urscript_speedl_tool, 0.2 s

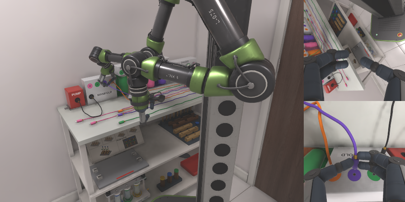R -308 461 1334, -15 97 17, -76 0 -65, 6, tips 0 -10 127, 12 13 130, -12 13 131. L -26 383 762, 20 77 61, -18 64 -75, 21, tips 0 20 130, 12 -18 131, -12 -18 131. Base. Camera 591, -1 40 92, 100 4 0

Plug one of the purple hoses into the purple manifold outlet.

speedl(in_tool([-0.049, -0.008, 0.011, 0.04, -0.02, -0.02]), a=5) # right
rq_move(255) # right
set_thumb([0.000, 0.000, 0.000]) # right
set_index([0.000, 0.000, 0.000]) # right
set_middle([0.000, 0.000, 0.000]) # right
speedl(in_tool([0.000, 0.000, 0.000, 0.00, 0.00, 0.00]), a=5) # left
rq_move(212) # left
set_thumb([0.000, 0.000, 0.000]) # left
set_index([0.000, 0.000, 0.000]) # left
set_middle([0.000, 0.000, 0.000]) # left
set_base([0.000, 0.000, 0.00])
